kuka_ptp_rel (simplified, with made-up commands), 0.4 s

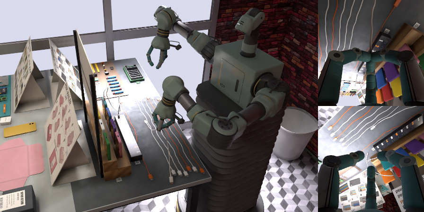R joints 136 75 -98 138 154 -118 88, 316 -315 319, 23 7 -97, 93 27 24, 29, tips 0 -23 146, 19 11 146, -19 11 146. L joints 89 19 -79 108 -132 111 97, 467 -4 195, 14 -15 -98, 70 71 -1, 0, tips 0 7 134, 7 -4 133, -6 -4 134. Torso joints 372. Base. Camera 1034 944 1116, -41 -70 -59, -87 49 3

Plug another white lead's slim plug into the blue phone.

R: PTP_REL {A1 -0.02, A2 0.04, A3 -0.01, A4 -0.03, A5 -0.02, A6 -0.02, A7 -0.06}
R: GRIP(29.9)
R: SET_thumb({thumb_x 0.0, thumb_y 0.3, thumb_z 0.2})
R: SET_index({index_x 0.4, index_y -0.2, index_z -0.1})
R: SET_middle({middle_x 0.3, middle_y -1.0, middle_z -0.2})
L: PTP_REL {A1 6.64, A2 2.09, A3 4.87, A4 0.05, A5 4.72, A6 1.69, A7 -3.88}
